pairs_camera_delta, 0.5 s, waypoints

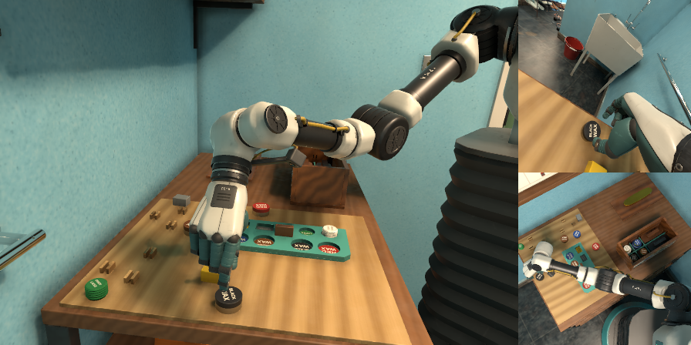R -48 155 545, -5 95 32, -14 31 -94, 25, tips 15 19 124, 15 75 126, 7 44 74, -10 40 66, -21 39 59. Base. Camera 395, 5 -95 -32

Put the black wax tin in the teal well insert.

position x=-1 y=+38 z=+13 rotation rx=+0.4 ry=+0.1 rz=-0.4 grip=+14 thumb thumb_x=-1 thumb_y=-10 thumb_z=+0 index index_x=+0 index_y=+9 index_z=+0 middle middle_x=+0 middle_y=+0 middle_z=+0 ring ring_x=+0 ring_y=+0 ring_z=+0 little little_x=+1 little_y=+0 little_z=+0 | base forward=+0 left=+0 turn_left=+0.0
